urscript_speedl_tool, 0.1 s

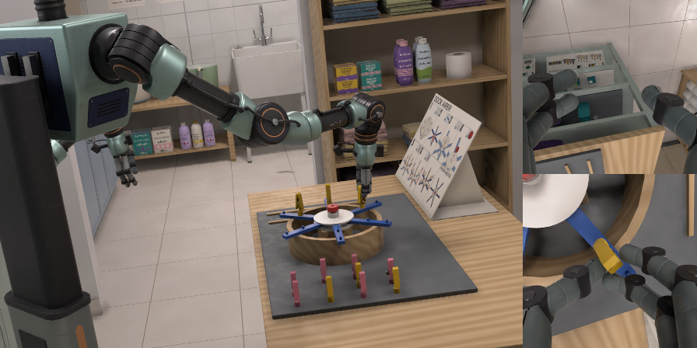R 198 647 1812, -7 97 22, 10 -21 97, 3, tips 0 -12 144, 12 16 147, -12 0 142. L -463 614 2075, 16 97 19, 4 -20 98, 54, tips 0 36 145, 12 -35 147, -12 -35 146. Base. Camera 789, -4 30 95, 99 12 0

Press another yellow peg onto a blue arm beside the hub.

speedl(in_tool([0.016, 0.007, -0.128, 0.03, 0.03, -0.08]), a=5) # right
rq_move(194) # right
set_thumb([0.000, 0.000, 0.000]) # right
set_index([0.000, -0.011, 0.000]) # right
set_middle([0.000, 0.018, 0.008]) # right
speedl(in_tool([0.002, -0.002, -0.002, 0.00, 0.00, 0.00]), a=5) # left
rq_move(144) # left
set_thumb([0.000, 0.000, 0.000]) # left
set_index([0.000, 0.000, 0.000]) # left
set_middle([0.000, 0.000, 0.000]) # left
set_base([0.000, 0.000, 0.00])
